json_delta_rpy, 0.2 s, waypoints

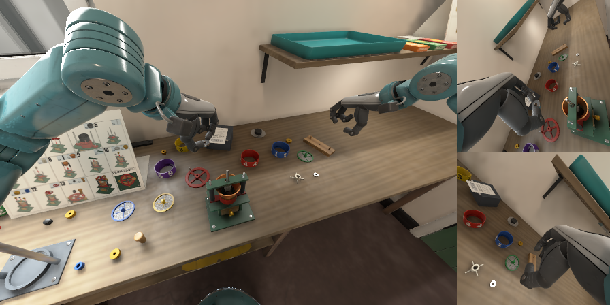R 569 -354 232, 4 1 -100, 97 25 4, 19, tips 17 23 106, 17 71 107, 6 43 74. L 435 58 284, 3 -2 -100, -86 50 -4, 6, tips 18 -32 107, 18 -60 108, 7 -45 62. Base. Head 0 45. Camera 166 1 523, 71 0 -71, 0 -100 0

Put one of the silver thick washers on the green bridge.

{"right": {"position": {"x": -2.0, "y": -2.0, "z": -29.0}, "thumb": {"thumb_x": 0.0, "thumb_y": 0.5, "thumb_z": 0.7}, "index": {"index_x": 0.0, "index_y": 0.1, "index_z": -0.1}, "middle": {"middle_x": 0.0, "middle_y": 0.0, "middle_z": 0.1}}, "left": {"position": {"x": 0.0, "y": -25.0, "z": -13.0}, "grip": 0.00, "thumb": {"thumb_x": -0.5, "thumb_y": -3.5, "thumb_z": -2.5}, "index": {"index_x": 0.5, "index_y": 5.6, "index_z": -2.5}, "middle": {"middle_x": 0.0, "middle_y": 0.0, "middle_z": -0.1}}, "base": {"forward": -0.1, "left": 0.1, "turn_left": 0.0}}
